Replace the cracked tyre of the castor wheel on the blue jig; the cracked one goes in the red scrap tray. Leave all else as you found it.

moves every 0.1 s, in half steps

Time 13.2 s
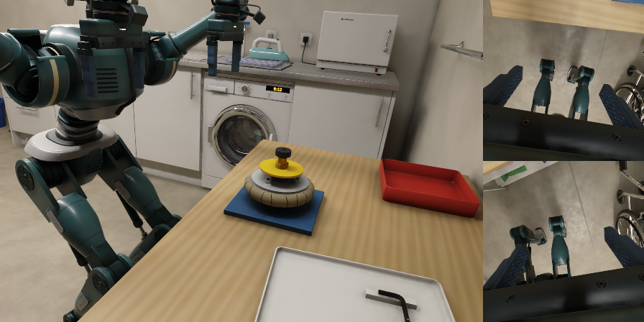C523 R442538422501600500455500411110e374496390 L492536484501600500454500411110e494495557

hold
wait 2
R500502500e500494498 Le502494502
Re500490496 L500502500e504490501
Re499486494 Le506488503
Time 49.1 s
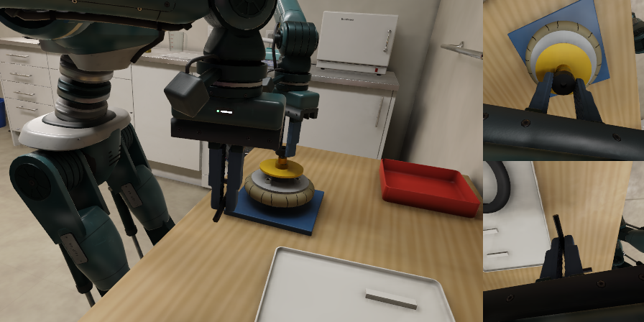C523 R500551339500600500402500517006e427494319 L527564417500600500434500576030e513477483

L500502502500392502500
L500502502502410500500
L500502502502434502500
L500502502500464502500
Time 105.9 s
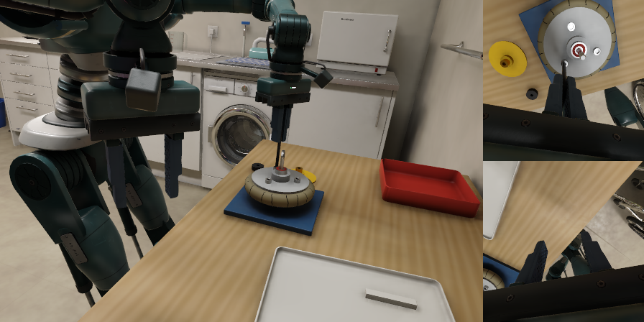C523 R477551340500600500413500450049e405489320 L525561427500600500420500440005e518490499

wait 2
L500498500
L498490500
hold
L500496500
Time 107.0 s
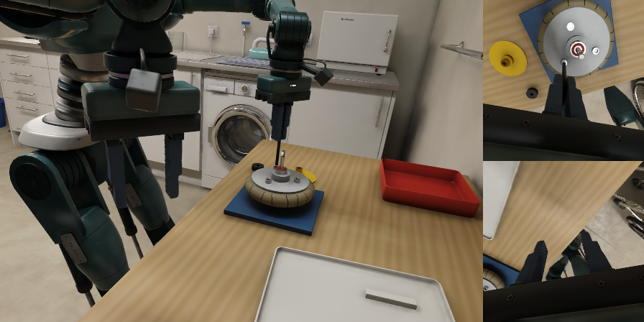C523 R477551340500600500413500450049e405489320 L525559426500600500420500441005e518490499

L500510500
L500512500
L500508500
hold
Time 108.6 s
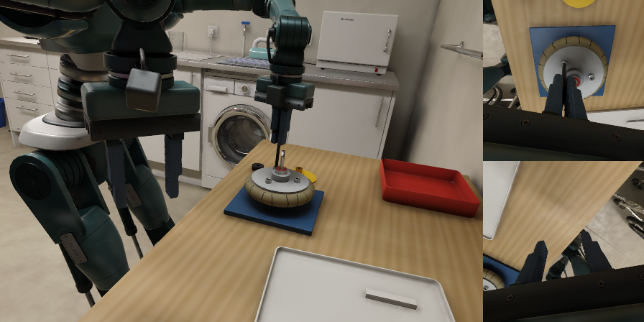C523 R477551340500600500413500450049e405489320 L525561425500600500588500452005e517488497

L504500500500384500500
L504500500500386500500
L504500501500384500500
L504500501502384500500
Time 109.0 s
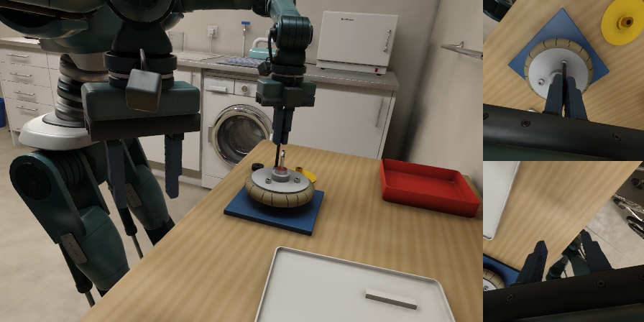C523 R477552340500600500413500450049e405489320 L526561425500600500593500537005e517487497

L504500501502386502500e498486498
L504500503502386502500
L502500504502384500500
L500500504502384500500
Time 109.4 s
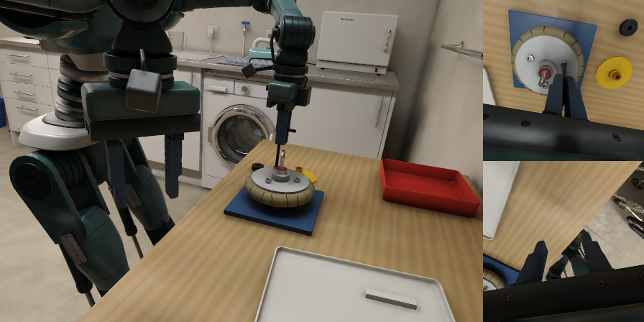C523 R477552340500600500413500450049e405490320 L527561425500600500532500595005e517485496

L500500504500384500500
L500500504500384500500
L499500504502386502500
L499500504502386502500
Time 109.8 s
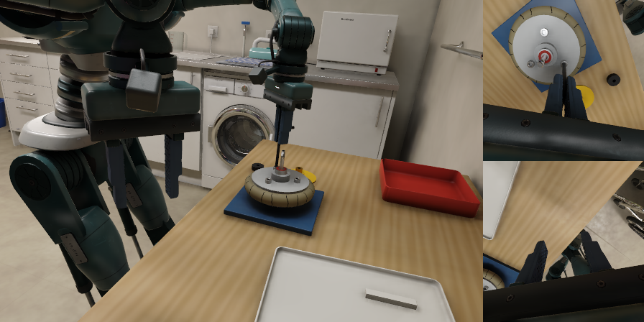C523 R477552340500600500413500450049e405490320 L527561426500600500448500585005e517483497

L496500502502388500500
L496500502500406500500
L498498502500432500500
L500492500500466502500
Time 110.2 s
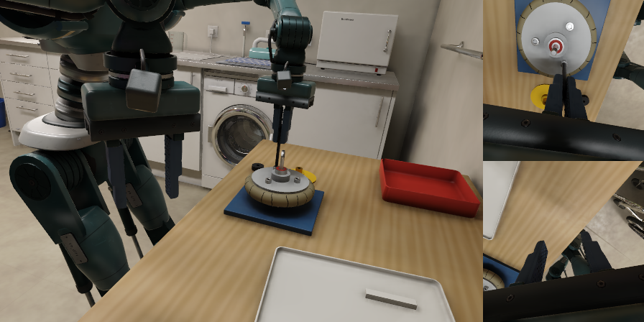C523 R477552340500600500413500450049e405490320 L526561427500600500409500542005e517481497

L500486500500498502500
L500488500500526500500
L502494500500548498500
L502498498500578500500
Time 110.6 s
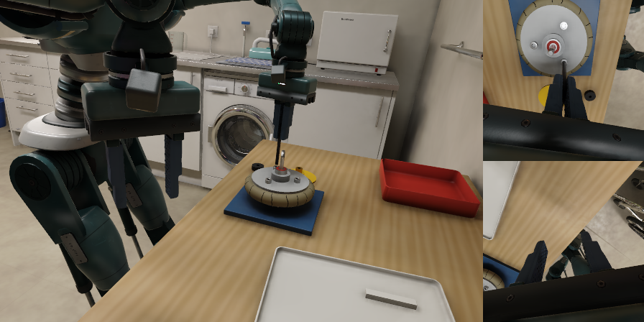C523 R477552340500600500413500450049e405490320 L526559427500600500422500562005e517480497

L502500498500602500500
L501500496500612498500e500504500
L503500496498614498500
L501500496498616500500
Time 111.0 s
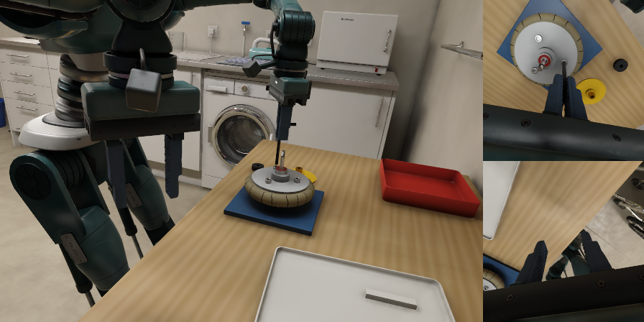C523 R477551340500600500413500450049e405489320 L527559426500600500494500600005e517482497

L500500498500616500500
L500500496500616498500
L498500496500616498500
L496498497498616500500
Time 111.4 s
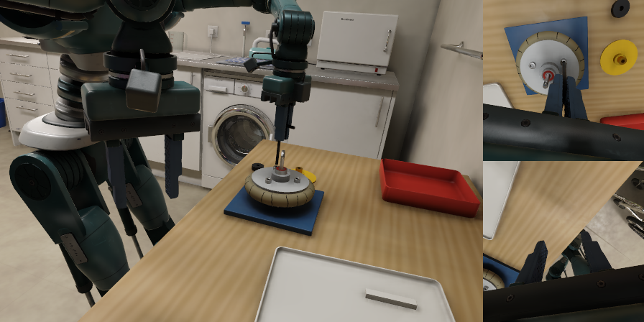C523 R477552340500600500413500450049e405489320 L526559425500600500573499568005e517485497

L496500497498614500500
L498500498500614500500
L498500500500616498500
L496500500498616498500e500500504
